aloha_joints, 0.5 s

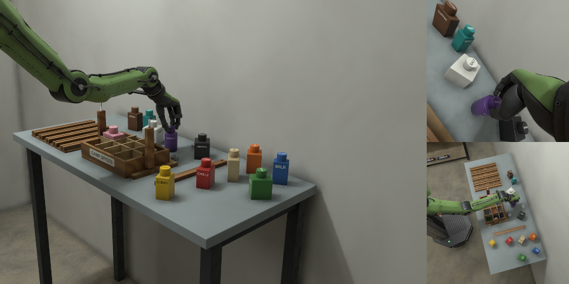R joints 37 7 57 -55 -14, 691 -251 89, 3 -24 -97, 99 12 0, 29, tips 15 25 125, 24 69 125, 6 69 125, -10 40 66. Torso joints 856. Base. Camera -509 -1256 557, 78 53 -32, 57 -82 4
[0.653, 0.118, 0.992, -0.967, -0.246, 0.31, 0.015, 0.025, 0.125, 0.024, 0.069, 0.125, 0.006, 0.069, 0.125, -0.010, 0.040, 0.066, 0.856, 0.000, 0.000, 0.000]

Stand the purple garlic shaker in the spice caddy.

[0.654, 0.118, 0.992, -0.967, -0.246, 0.11, 0.015, 0.034, 0.124, 0.024, 0.063, 0.125, 0.006, 0.063, 0.125, -0.010, 0.040, 0.065, 0.856, 0.000, 0.000, 0.000]
